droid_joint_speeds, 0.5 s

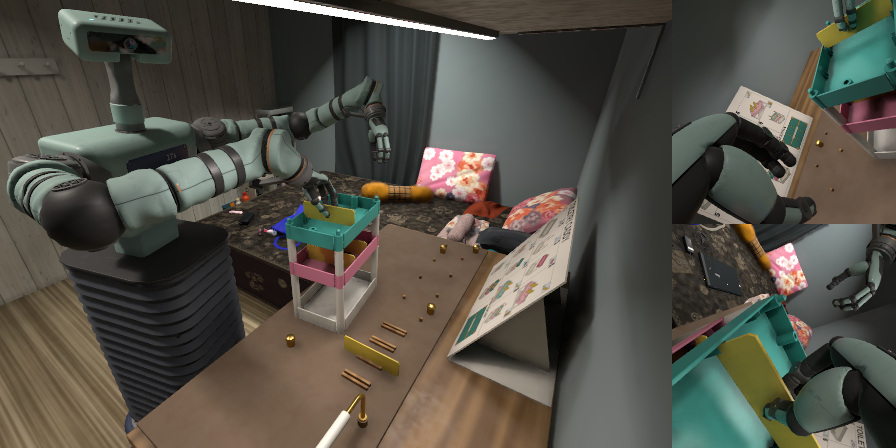R joints 92 47 -66 96 102 -57 0, 543 12 1078, 34 6 -94, 15 98 12, 0, tips 13 35 104, 18 44 105, 3 45 105. L joints 74 68 -35 73 133 -95 -5, 590 305 1127, 5 -7 -100, -58 81 -9, 30, tips 13 -18 104, 18 -61 105, 3 -61 105. Torso joints 249. Base. Camera 786 -606 1374, -31 84 -44, 94 33 -2

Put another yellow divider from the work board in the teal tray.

[0.00, 0.01, 0.00, 0.01, 0.00, 0.00, 0.00, 1.00, 0.000, 0.000, 0.000, 0.000, 0.000, 0.000, 0.000, 0.000, 0.000, 0.00, 0.00, 0.00, 0.00, 0.00, 0.00, 0.00, 0.62, 0.000, 0.000, 0.000, 0.000, 0.000, 0.000, 0.000, 0.000, 0.000, 0.000, 0.000, 0.000, 0.000]
